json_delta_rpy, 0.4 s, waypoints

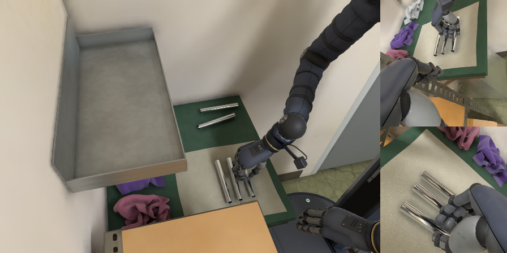R 409 -110 21, 0 0 -100, 100 -5 0, 12, tips 15 34 124, 21 62 125, 4 61 125, -12 59 121, -28 59 109. L 339 152 143, 0 0 -100, -45 89 0, 96, tips 15 12 123, 21 -106 124, 4 -106 125, -13 -107 122, -28 -104 102. Camera 713 286 818, -18 -62 -76, -96 28 -1

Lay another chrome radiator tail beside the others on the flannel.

{"right": {"position": {"x": -0.4, "y": 0.2, "z": -1.1}, "rotation": {"roll": 0.0, "pitch": 0.1, "yaw": 0.0}, "grip": 0.19, "thumb": {"thumb_x": 0.0, "thumb_y": -1.8, "thumb_z": 0.0}, "index": {"index_x": 0.0, "index_y": 2.8, "index_z": -0.1}, "middle": {"middle_x": 0.3, "middle_y": 3.0, "middle_z": 0.1}, "ring": {"ring_x": 0.0, "ring_y": 3.1, "ring_z": 0.1}, "little": {"little_x": 0.0, "little_y": 3.1, "little_z": 0.0}}, "left": {"position": {"x": 0.2, "y": -0.1, "z": 0.1}}}
